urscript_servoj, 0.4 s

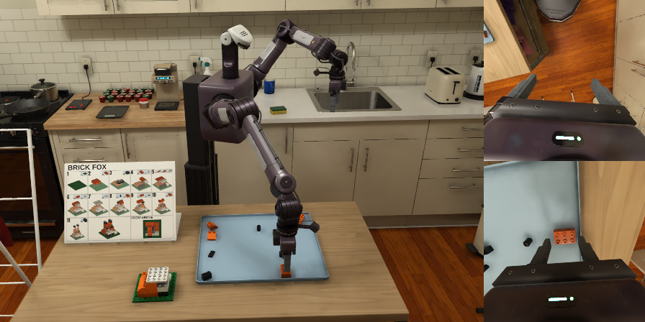R joints -55 134 -15 67 -15 45 -75, 454 -632 53, 0 0 -100, 29 -96 0, 54. L joints 148 15 -131 88 -74 55 150, 498 118 355, 0 0 -100, 0 100 0, 110. Torso joints 755. Base. Camera 674 -1755 993, -28 85 -44, 95 30 -2
servoj([-0.9565, 2.3314, -0.2651, 1.1758, -0.2687, 0.7917, -1.3145]) # right
rq_move(129) # right
servoj([2.5760, 0.2681, -2.2797, 1.5407, -1.2966, 0.9585, 2.6192]) # left
rq_move(0) # left
set_torso([0.755])
set_base([0.000, 0.000, 0.0000])

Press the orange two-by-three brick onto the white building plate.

servoj([-1.0056, 2.3196, -0.2397, 1.1539, -0.2533, 0.7788, -1.3079]) # right
set_base([0.000, 0.000, 0.0001])
